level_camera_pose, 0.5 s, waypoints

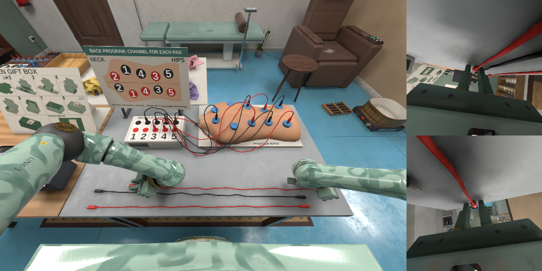R 489 578 187, 77 64 -2, 1 1 100, 20. L -270 579 201, -82 57 1, -2 0 -100, 17. Base. Head 0 53. Camera 594, 0 79 61, 100 0 0
R622645297577564498501501600020 L432645300418557501498500400017 B500500500 E500500

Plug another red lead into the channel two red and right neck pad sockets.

R622645297577564498501501600000 L432645300418557502498500400000
